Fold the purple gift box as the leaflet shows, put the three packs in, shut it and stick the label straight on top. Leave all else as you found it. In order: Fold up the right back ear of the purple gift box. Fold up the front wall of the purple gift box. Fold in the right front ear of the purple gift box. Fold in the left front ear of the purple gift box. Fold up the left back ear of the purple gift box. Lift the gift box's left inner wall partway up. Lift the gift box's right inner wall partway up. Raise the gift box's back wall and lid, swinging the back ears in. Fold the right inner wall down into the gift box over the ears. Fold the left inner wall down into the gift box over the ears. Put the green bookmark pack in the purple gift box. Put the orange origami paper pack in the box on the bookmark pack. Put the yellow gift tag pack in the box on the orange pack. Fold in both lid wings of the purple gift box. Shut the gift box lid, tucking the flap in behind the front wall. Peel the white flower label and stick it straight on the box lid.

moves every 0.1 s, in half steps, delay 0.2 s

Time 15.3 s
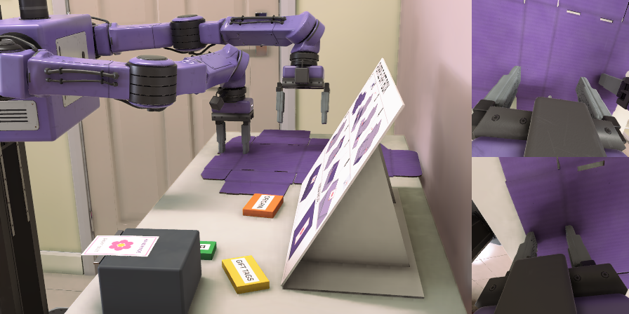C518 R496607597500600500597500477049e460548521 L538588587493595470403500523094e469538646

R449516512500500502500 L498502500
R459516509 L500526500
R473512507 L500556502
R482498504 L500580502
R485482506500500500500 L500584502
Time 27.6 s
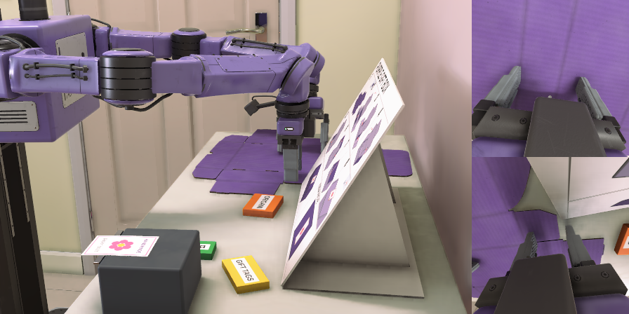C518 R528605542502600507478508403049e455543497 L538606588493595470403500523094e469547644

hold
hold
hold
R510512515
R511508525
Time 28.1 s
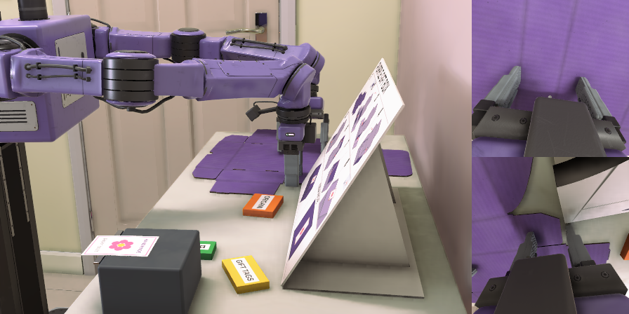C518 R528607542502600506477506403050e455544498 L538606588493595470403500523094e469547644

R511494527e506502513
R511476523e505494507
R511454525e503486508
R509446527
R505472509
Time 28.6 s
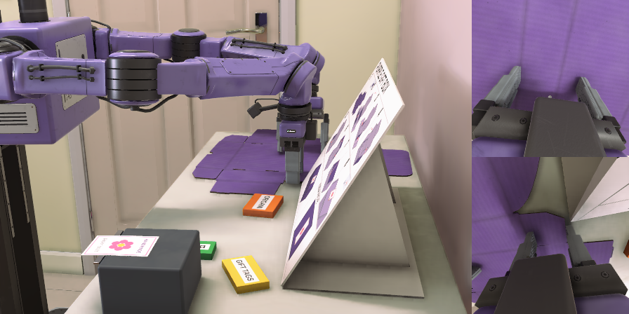C518 R529604545501600506477506403050e456543501 L538606588493595471403500523094e469547645

R501504488
R497522478
hold
hold
R504502498
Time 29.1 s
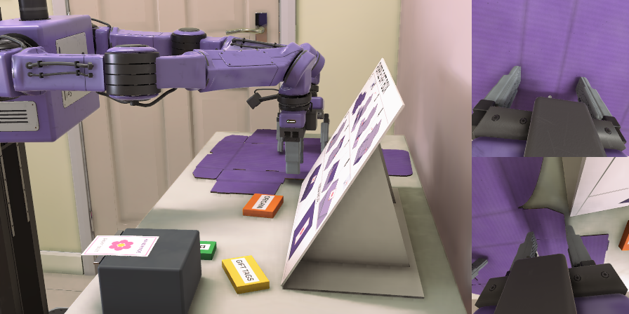C518 R529602544502600507478507403049e456541499 L538606588493595470403500523094e469547645

hold
R504506498
R506528497
R506548497
R509546509
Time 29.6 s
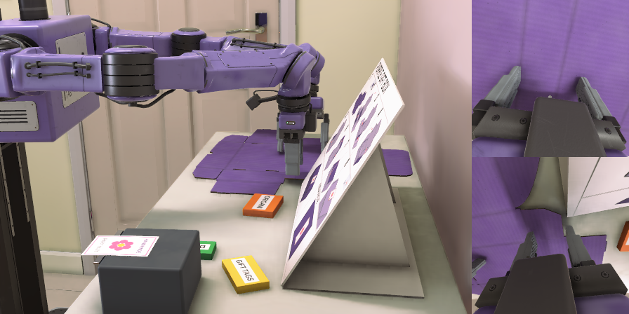C518 R529603543502600507478508403049e455542498 L538606588493595470403500523094e469547644

R509524521502500502500e506516519
R509488523510498499500e500506502
R508466519522500495500e491500477
R509442527535500492500e485498462
R513430541543500491500
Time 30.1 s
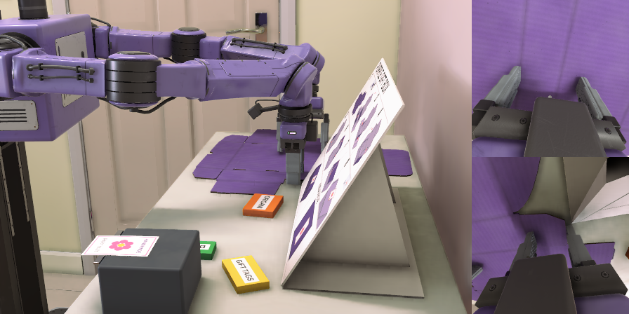C518 R530604545503599513477514404050e455544499 L538606588493595471403500523094e469547644

R518432560543498491500
R521446570539498491490
R521470574530500494500
R519496570520500496478
R518524566510500499500
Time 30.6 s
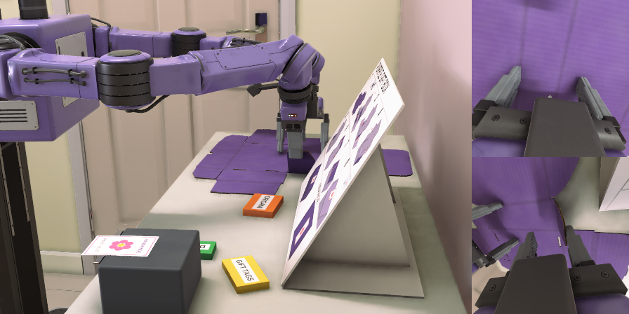C518 R533592558509591540480541411028e454543496 L538606588493595470403500523094e469546644

R518544562506500499492e513526543
R514556547e513532539
R510558531
R508546515
R505526507498500500500
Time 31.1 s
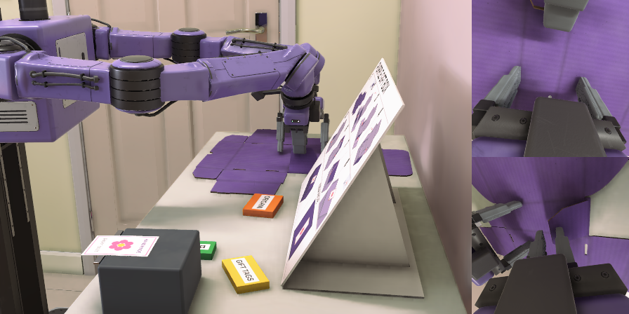C518 R535599569509590543480544412020e457548504 L538606588493595470403500523094e469547644

R503482496490500501500
R498438484480500504500
R484412468469500508500e503432506
R467414460463498509503e500434498
R457448477468486504500
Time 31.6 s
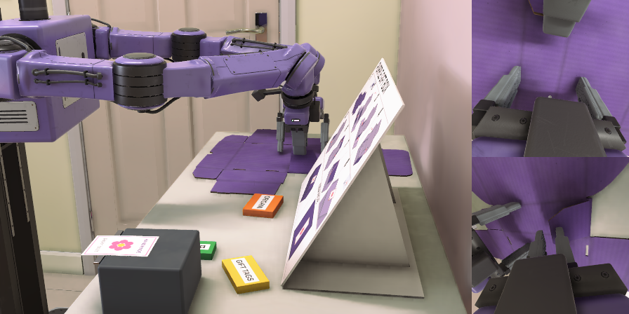C518 R533592567507595532479532408021e458543506 L538606588493595470403500523094e469547644

R454482504478470501503
R453512530486458498500
R454520538490452497500 L502518498500500500480
R455520542491452495500e502510504 L502500498
R455520540492452497505e500512504 L502482498
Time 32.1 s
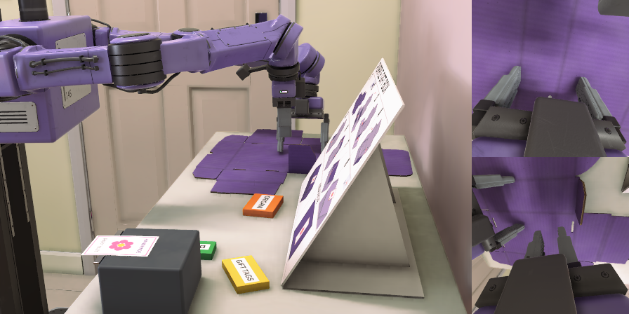C518 R524588568503598518500519402026e457537505 L538606588493595470403500523085e469547645

R457520540492454497500e503510510 L506478499
R453516540491454495503e503506510 L508484501498500500500
R451514542491454495500e504506514 L504504501
R453516542491452495500e504508516 L502520500
R455518542491452495500e504512516 L502530500
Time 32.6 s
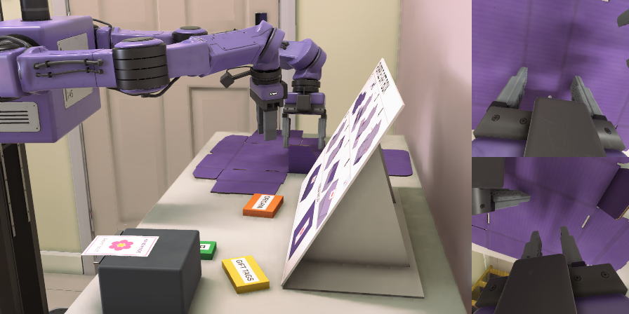C518 R513592578501599512538511408034e458539506 L539604588493595470403500523074e469546644

R455518542491452495505 L502532500
R453516542491454495500 L500524500
R457518542491454495503
R459520543491454495500
R461522543491454495503e505514528
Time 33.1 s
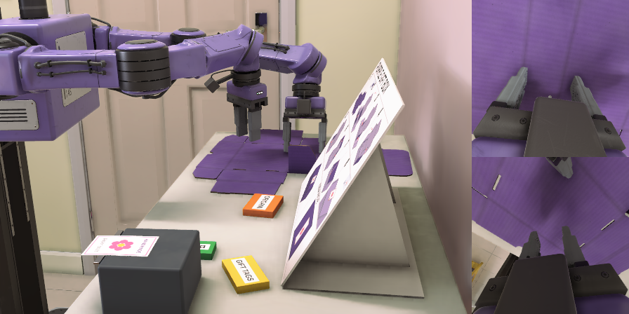C518 R503596587502600506568503427042e459541511 L539606588493595470403500523074e469547642

R459522543491454495500e506514530
R459522541492452497500e504518530
R459522543492452497500e504512534
R461524543491452495505e502518532
R461526543491454495500
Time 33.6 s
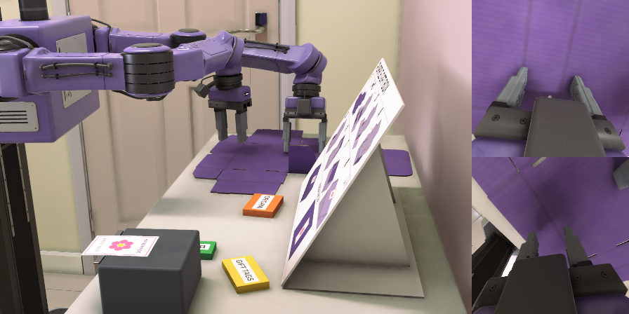C518 R494600595504600501588497452045e460543517 L539606588493595470403500523074e469547642

R465526541493456495500
R477522527494470497500
R490514515
R500504504500496500500
hold
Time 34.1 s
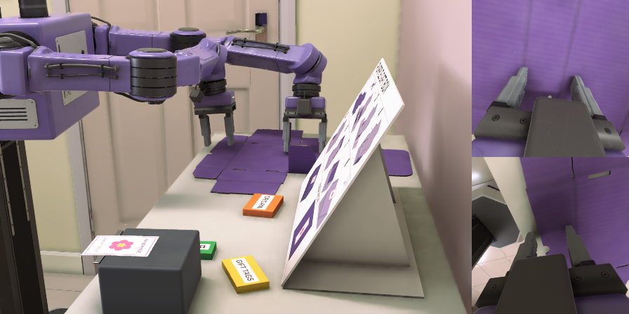C518 R487604603508600498597492478050e460546523 L539606588493595470403500523074e469546642

hold
R506518499
R512534499
R522534497
R532516494
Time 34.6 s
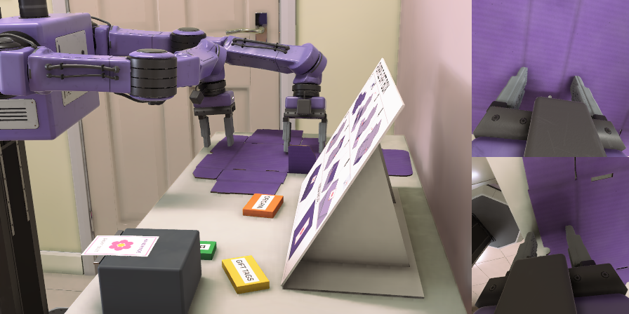C518 R488606603508600498597492478050e460547523 L539606588493595470403500523074e469546642

R532494494e500500504
R528474495e502490502
R532452494e502476500
R533444494e502470502
R514468498e500482498
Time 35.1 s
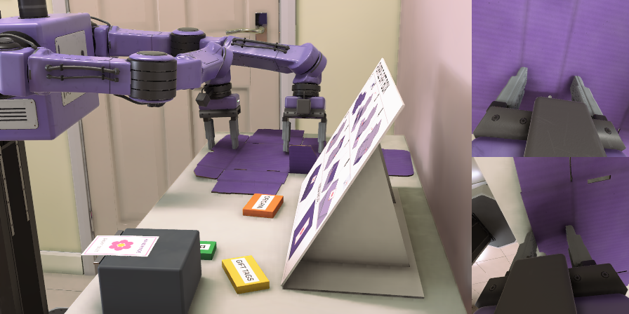C518 R490604602506600498597494478051e460546524 L539606588493595470403500523074e469547642

R490502503
R478518505
hold
L502524500
hold
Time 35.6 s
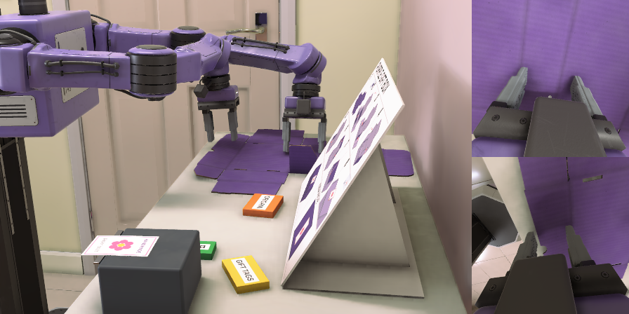C518 R489601603508600498597492478050e460544523 L539606588493595470403500523074e469545642

hold
R504524501500502500500
R506542501500502498500
R514542498
R524522495500500496500
R524492495497500490500e500498500
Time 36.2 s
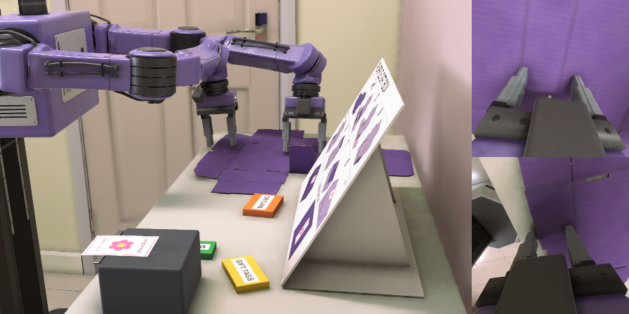C518 R490606603509600498597491477050e460546524 L539606588493595470403500523074e469545642

R524470495496500482500
R533446494492500471500
R547434490491500461500
R567432486491500457500e502456500
R582442482491502461489e500470498
